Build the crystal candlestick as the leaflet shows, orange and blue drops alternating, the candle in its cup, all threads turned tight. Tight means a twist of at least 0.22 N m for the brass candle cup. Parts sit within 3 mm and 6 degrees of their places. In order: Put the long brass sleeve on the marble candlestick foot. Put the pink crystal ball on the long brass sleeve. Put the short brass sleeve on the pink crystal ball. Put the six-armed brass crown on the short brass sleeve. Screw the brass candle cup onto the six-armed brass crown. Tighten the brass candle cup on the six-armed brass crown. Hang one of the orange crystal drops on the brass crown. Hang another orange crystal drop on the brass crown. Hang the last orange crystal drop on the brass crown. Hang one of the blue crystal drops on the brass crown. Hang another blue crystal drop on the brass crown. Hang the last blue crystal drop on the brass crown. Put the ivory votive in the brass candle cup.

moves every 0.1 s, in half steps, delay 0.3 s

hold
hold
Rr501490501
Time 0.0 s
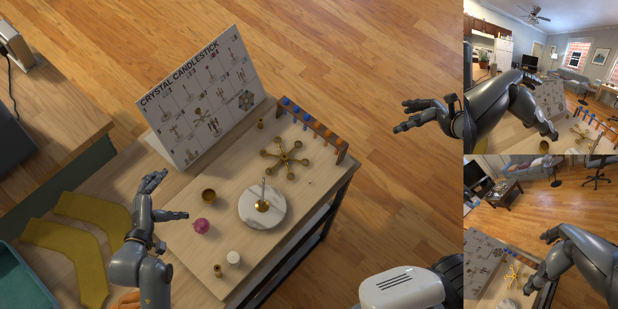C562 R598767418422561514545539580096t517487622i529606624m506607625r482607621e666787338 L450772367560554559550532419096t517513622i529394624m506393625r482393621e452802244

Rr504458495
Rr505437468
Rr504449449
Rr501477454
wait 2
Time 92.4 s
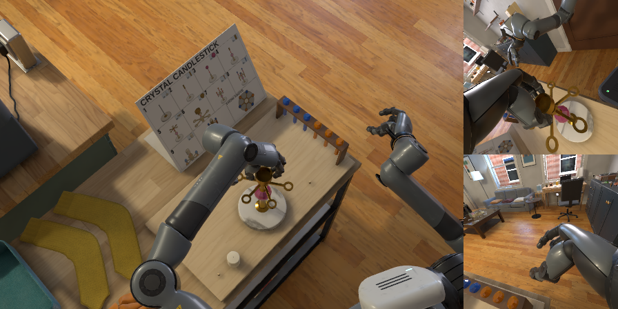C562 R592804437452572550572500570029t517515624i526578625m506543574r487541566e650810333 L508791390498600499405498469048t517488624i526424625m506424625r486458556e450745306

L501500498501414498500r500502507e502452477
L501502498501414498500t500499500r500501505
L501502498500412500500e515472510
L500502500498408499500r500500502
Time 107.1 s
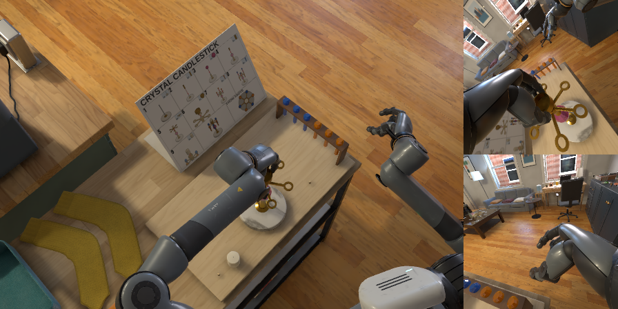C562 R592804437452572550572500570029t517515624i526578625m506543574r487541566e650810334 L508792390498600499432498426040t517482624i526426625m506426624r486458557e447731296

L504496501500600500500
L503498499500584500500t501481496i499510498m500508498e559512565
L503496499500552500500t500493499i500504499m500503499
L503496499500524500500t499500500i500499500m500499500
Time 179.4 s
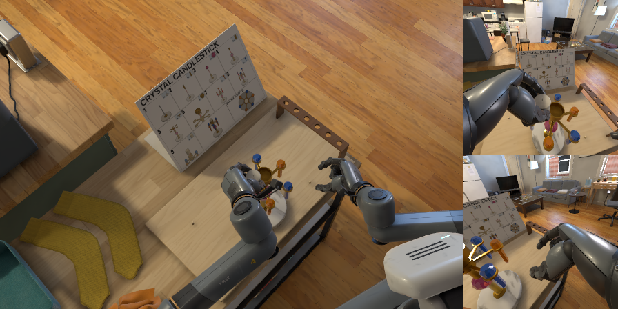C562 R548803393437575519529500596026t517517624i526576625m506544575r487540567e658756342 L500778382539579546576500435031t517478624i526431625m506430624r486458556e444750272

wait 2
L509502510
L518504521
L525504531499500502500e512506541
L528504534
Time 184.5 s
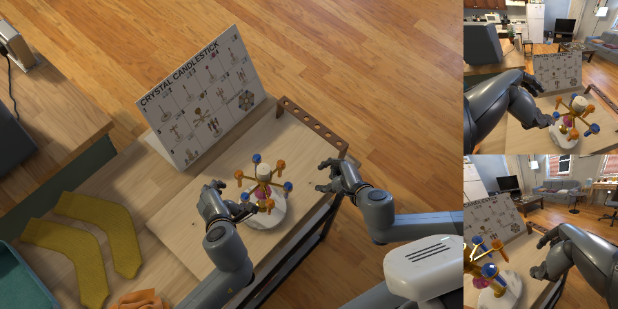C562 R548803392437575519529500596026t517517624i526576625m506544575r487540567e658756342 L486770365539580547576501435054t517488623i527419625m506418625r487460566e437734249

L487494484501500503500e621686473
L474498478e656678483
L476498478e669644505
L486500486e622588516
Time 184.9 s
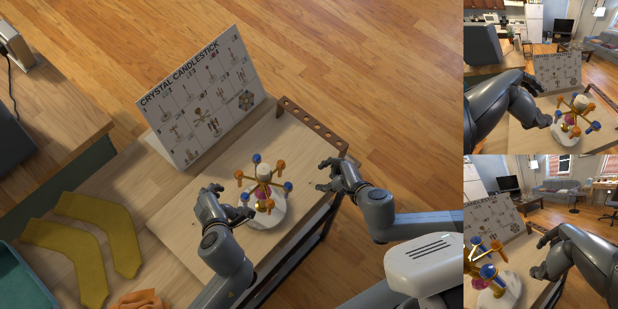C562 R548803393437575519529500596026t517517624i526576625m506544575r487540567e658755342 L485769362540579546575501434054t517488623i527419625m506418625r487460566e445750243

Le554534509
hold
hold
hold
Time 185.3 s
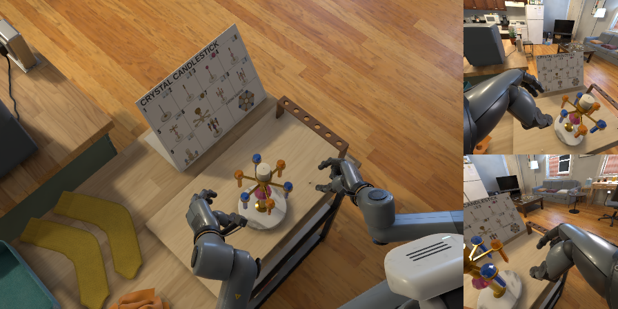C562 R549803393437575519529500596026t517517624i526576625m506544575r487540567e658756342 L480769357539580546576500435054t517488623i527419625m506418625r487460566e475780242

hold
hold
hold
hold
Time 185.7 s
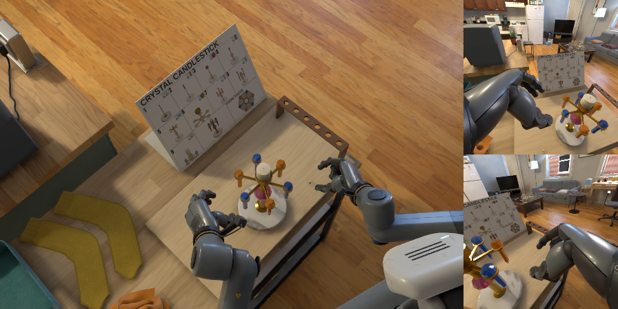C562 R548803393437575519529500596026t517517624i526576625m506544575r487540567e658756342 L479770357539580546576500435054t517488623i527419625m506418625r487460566e477780242

hold
hold
hold
hold
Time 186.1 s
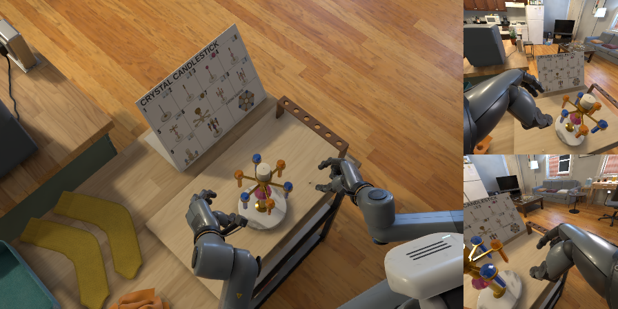C562 R548803393437575519529500596026t517517624i526576625m506544575r487540567e658756342 L480769357539580546576501435054t517488623i527419625m506418625r487460566e477780242

hold
hold
hold
hold
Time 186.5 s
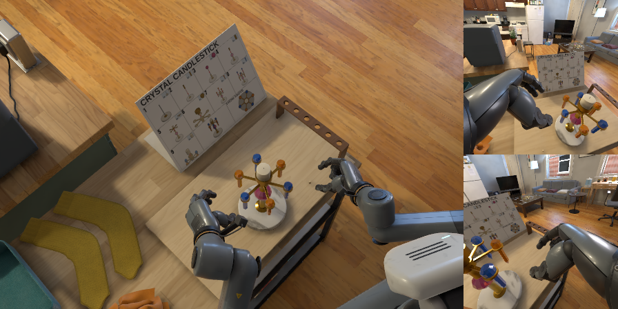C562 R548803393437575519529500596026t517517624i526576625m506544575r487540567e658756342 L480769357539580546576501435054t517488623i527419625m506418625r487460566e477780242

hold
hold
hold
hold
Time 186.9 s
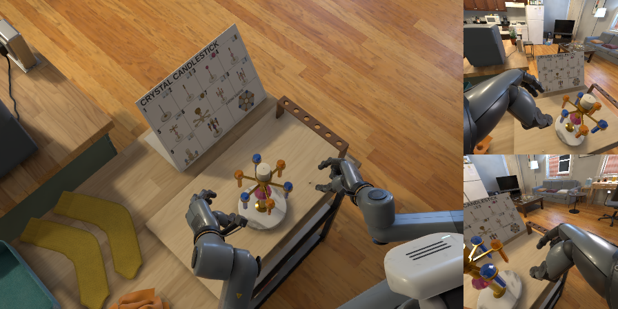C562 R548803393437575519529500596026t517517624i526576625m506544575r487540567e658756342 L480769357539580546576501435054t517488623i527419625m506418625r487460566e477780242

done
